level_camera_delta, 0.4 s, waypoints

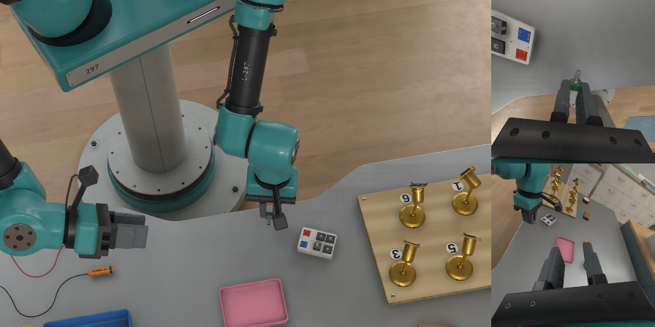R -216 1144 611, 95 31 8, 25 -57 -78, 30. L 4 1344 767, -6 99 -10, -100 -5 7, 13. Camera 1398, -3 84 54, 100 3 0

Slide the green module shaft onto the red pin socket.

R507516492509468525500 L517477491469542519487
